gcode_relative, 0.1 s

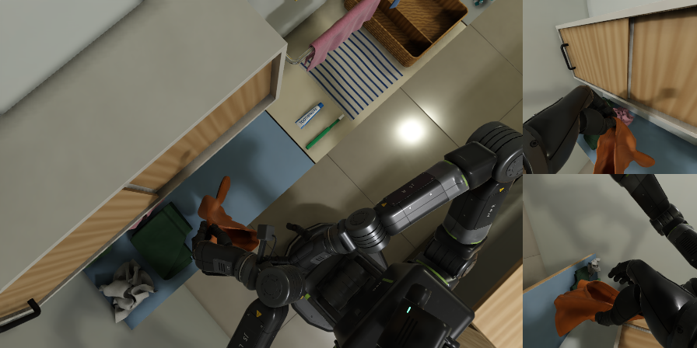R 389 60 335, 67 23 -70, -32 95 0, 74, tips 15 2 124, 21 92 125, 3 92 125, -13 92 122, -28 94 108. L 540 149 423, 55 -19 -81, -57 -80 -20, 0, tips 15 -42 124, 21 -53 127, 4 -47 125, -12 -47 122, -28 -49 110. Base. Camera 476 50 1179, 8 -9 -99, -71 -70 0

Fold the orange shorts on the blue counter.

G4 P0
